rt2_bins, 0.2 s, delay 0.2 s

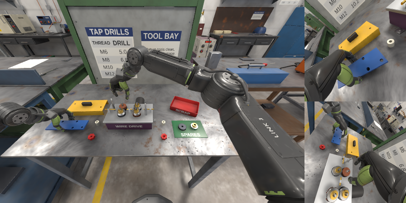R 519 158 1008, 0 0 -100, 35 94 0, 29, tips 15 16 125, 15 77 125, 7 44 74, -10 40 66, -21 39 59. L 449 457 870, 1 -1 -100, -100 -2 -1, 52, tips 14 -13 124, 24 -80 125, 6 -80 126, -10 -43 56, -22 -41 51. Base. Head 0 40. Camera 107 4 1318, 76 0 -64, 0 -100 0

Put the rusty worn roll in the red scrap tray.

0 128 128 127 128 128 128 177 128 128 128 128 128 128 128 128 128 128 128 128 128 128 128 128 128 128 128 128 128 156 128 128 128 128 128 128 128 128 128 128 128 128 128 128 128 128 128 128 128 128
